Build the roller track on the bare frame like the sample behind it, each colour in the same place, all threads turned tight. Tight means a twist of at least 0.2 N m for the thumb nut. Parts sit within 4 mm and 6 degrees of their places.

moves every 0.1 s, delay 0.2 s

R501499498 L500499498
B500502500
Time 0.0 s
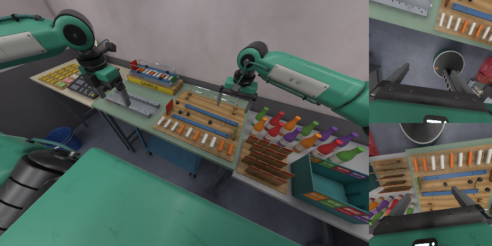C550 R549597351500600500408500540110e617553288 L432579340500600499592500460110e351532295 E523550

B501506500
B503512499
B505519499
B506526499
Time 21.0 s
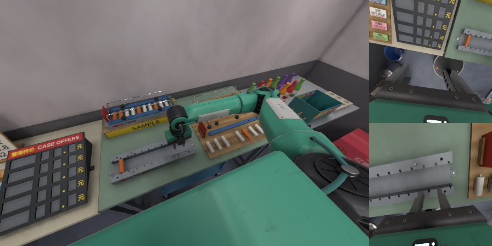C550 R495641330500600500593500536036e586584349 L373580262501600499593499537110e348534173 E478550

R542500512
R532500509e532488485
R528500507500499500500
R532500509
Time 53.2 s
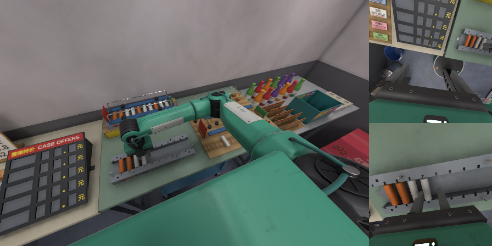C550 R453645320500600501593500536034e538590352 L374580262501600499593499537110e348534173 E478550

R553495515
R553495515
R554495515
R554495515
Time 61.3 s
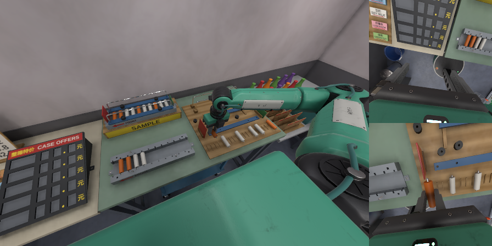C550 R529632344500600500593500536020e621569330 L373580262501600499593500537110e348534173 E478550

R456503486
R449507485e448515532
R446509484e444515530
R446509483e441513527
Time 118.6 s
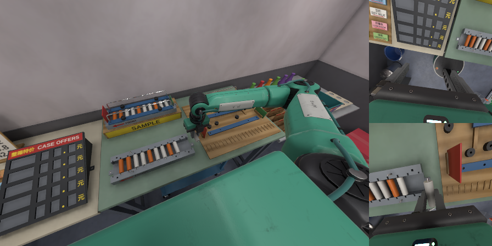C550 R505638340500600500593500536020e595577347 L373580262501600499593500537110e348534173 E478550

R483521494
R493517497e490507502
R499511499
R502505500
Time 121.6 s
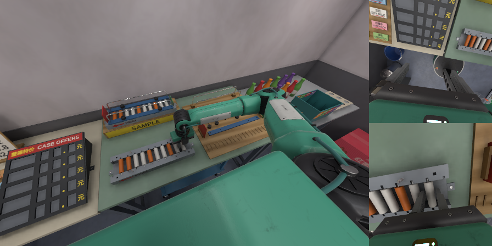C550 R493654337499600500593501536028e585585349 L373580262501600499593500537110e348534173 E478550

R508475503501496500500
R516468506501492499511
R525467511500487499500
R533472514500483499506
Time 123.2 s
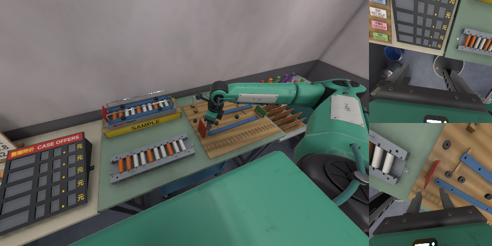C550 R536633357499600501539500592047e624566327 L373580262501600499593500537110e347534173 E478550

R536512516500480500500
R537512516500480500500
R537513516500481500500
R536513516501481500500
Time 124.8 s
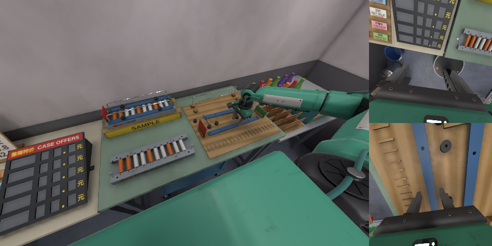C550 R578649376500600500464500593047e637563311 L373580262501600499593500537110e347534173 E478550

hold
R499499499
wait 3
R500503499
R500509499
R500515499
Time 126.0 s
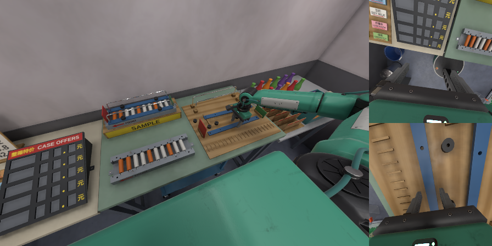C550 R578655376500600500464500593047e636565313 L373580262501600499593500537110e347534173 E478550

hold
hold
hold
R500499500500500500471
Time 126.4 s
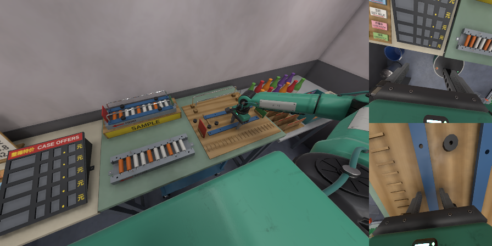C550 R578658376500600500464500593047e636566313 L373580262501600499593500537110e347534173 E478550

hold
hold
hold
R500496499
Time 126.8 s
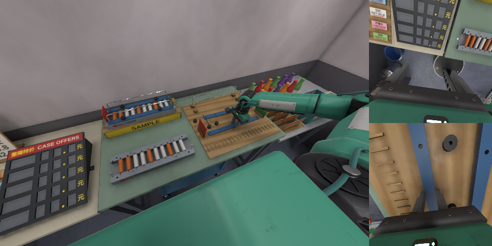C550 R578658376500600500464500593027e636566313 L373580262501600499593500537110e347534173 E478550

R500489499
R500478499
R501467499
R497458498
R489455495
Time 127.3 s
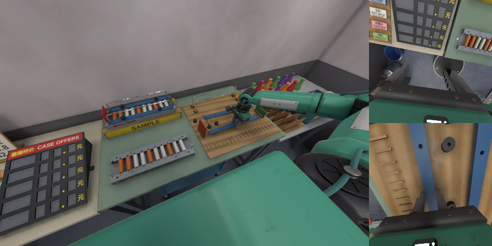C550 R578652376500600500464500593027e637564311 L373580262501600499593500537110e347534173 E478550

R479456492
R469458489
R460466487e491496516
R454476484
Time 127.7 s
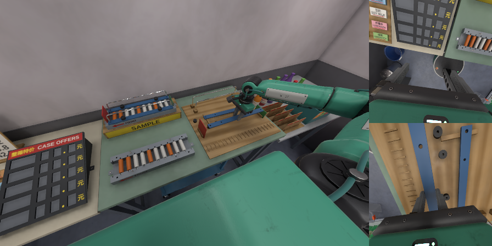C550 R572634374500600500464500593027e637562311 L373580262501600499593500537110e347534173 E478550

R452491483
R452509483
R451517483
R450516482
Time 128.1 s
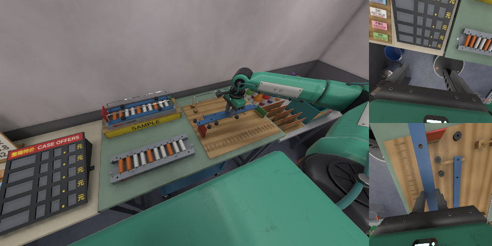C550 R553626368501600500464500593027e630563321 L373580262501600499593500537110e347534173 E478550

R448510481e468506532
R447504481
R451500483501499501500
R458499485
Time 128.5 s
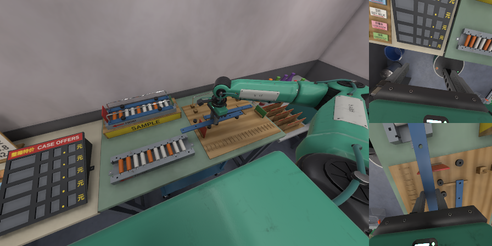C550 R531633361500600500464500593027e617566334 L373580262501600499593500537110e347534173 E478550

R466499487
R473498490
R471498489
R462498487
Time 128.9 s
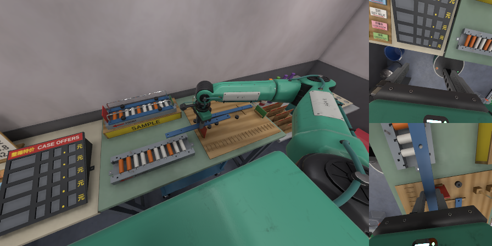C550 R514633355500600501463499593027e605569343 L373580262501600499593500537110e348534173 E478550

R453498484e454503522
R449498482e448503521
R448498481e445505518
R447500481e444506515
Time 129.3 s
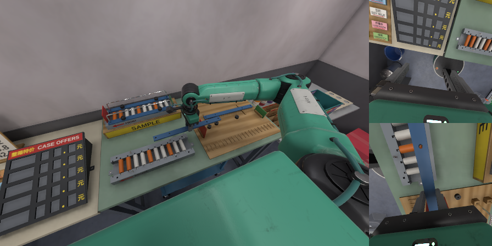C550 R497632350500600500463500593027e587570351 L373580262501600499593500537110e348534173 E478550

R448502482e444505512
R448504482
R449508482
R450511482
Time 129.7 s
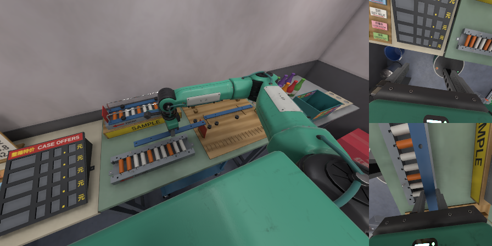C550 R474632342500600500463500593027e563572357 L373580261501600499593500537110e348534173 E478550

R457514484
R469517488
R482518493
R493517497
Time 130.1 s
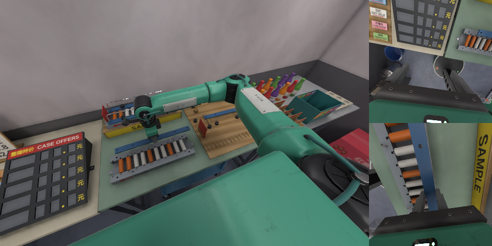C550 R455638335500600500463500593027e544577356 L374580261501600499593500537110e348534173 E478550

R500511499
R502505500
hold
hold
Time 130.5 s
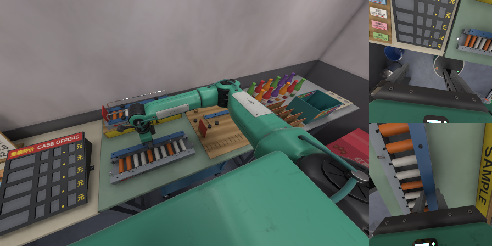C550 R451644334500600500463500593027e542580355 L374580261501600499593500537110e348534173 E478550

R501499499
hold
hold
R503499500
hold
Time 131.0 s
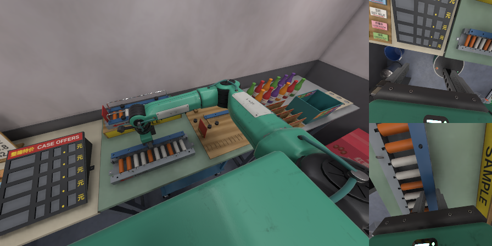C550 R451644334500600500463499593027e542580355 L374580261501600499593500537110e348534173 E478550

hold
hold
R500500499500501500500
R500502499
R501501499500501500500
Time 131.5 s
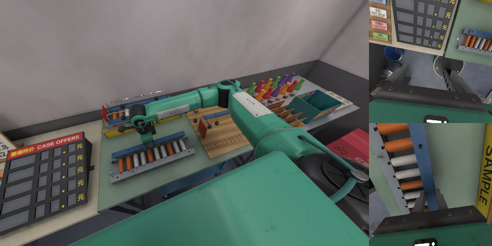C550 R451644334500600500464500593027e542580355 L374580261501600499593500537110e348534173 E478550

R501500499
hold
hold
hold
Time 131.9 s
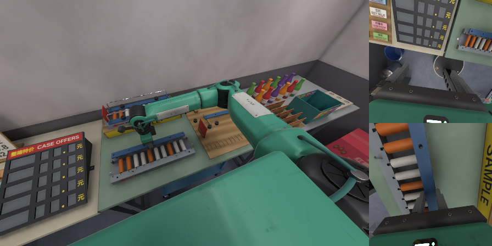C550 R451645334500600500465500594027e541580355 L374580261501600499593500537110e348534173 E478550

R502499500500499500500
R502500500
R502502500
R502503499
R501503499
hold
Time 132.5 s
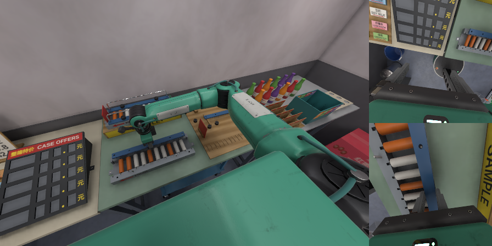C550 R451646334500600500464500593027e542581355 L374580261501600499593500537110e348534173 E478550

hold
hold
R502502500
R502506500
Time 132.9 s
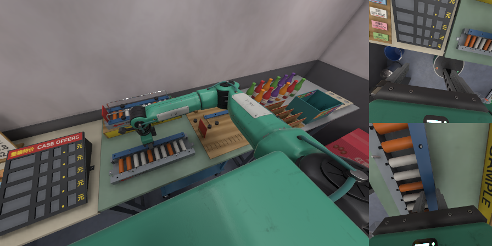C550 R451647334500600500464500593027e542581355 L374580261501600499593500537110e348534173 E478550

R501508499
R501508499
hold
hold
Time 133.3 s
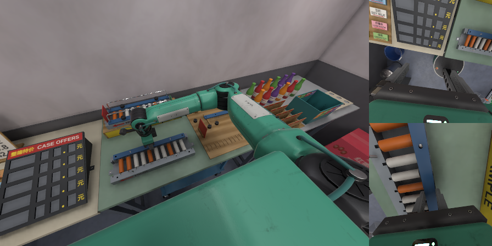C550 R451650334500600500464500593027e541583354 L374580261501600499593500537110e348534173 E478550

R501499500
hold
R501499500500500501510
R501499499500500501508
hold
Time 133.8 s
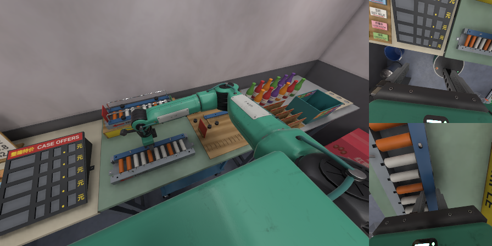C550 R451651334499600500464500593037e542583354 L374580261501600499593500537110e348534173 E478550

hold
R501498500
R501493500
R502486500500500500503
R507478503
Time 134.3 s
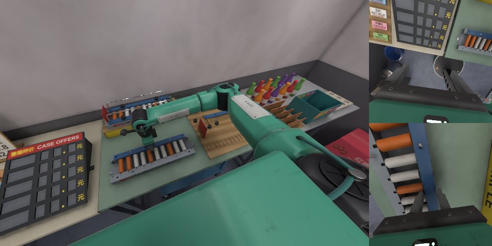C550 R451650334499600500464500593035e542583354 L374580262501600499593500537110e348534173 E478550

R515474507500500499507
R529479515
R540488522500501500503
R544493525
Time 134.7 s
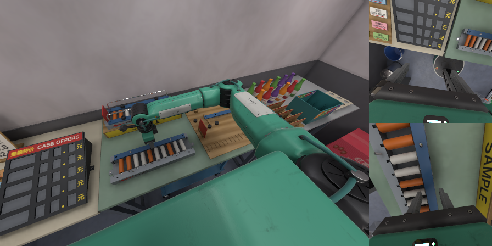C550 R455641337500600500464500593045e548578356 L374580262501600499593499537110e348534173 E478550

R541494523
R532495517
R525496513
R527495514
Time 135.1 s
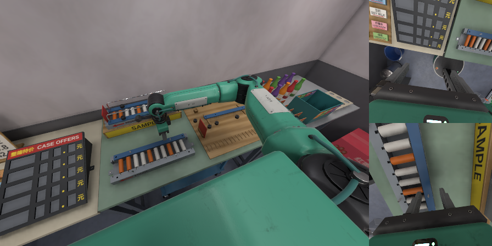C550 R472639346499600500465500594048e566575356 L373580261501600499593500537110e348534172 E478550

R535494519
R543494524500501500500
R548493526e543488489
R549492527
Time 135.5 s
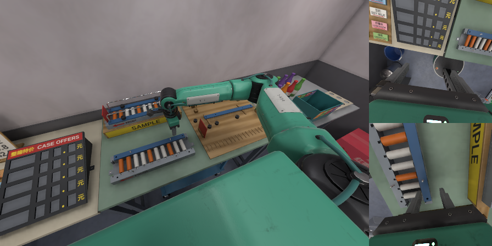C550 R485637354500600500465500594048e580573353 L373580262501600499593499537110e348534173 E478550

R549491527
R548492527
R547493526500501500500
R541496522
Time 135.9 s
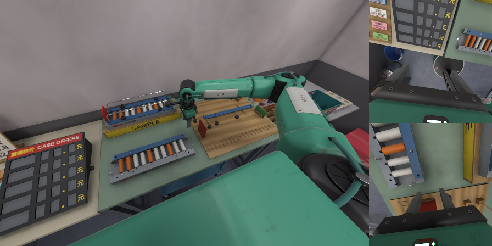C550 R505634365499600500465500594048e598569347 L373580262501600499593500537110e348534173 E478550

R533498518
R527500515
R526502514
R532505517
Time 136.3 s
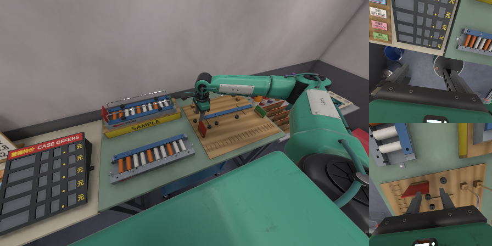C550 R520633374499600500466500594048e608567341 L373580262501600499593500537110e347534173 E478550

R540508522500501500500e518497487
R546511525e517497487
R546512526
R541511523
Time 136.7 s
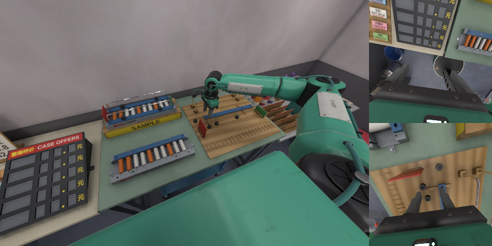C550 R535636382499600500467500594048e616567335 L373580262501600499593500537110e348534173 E478550

R534508519
R528507515
R524506513501501500500
R530507516
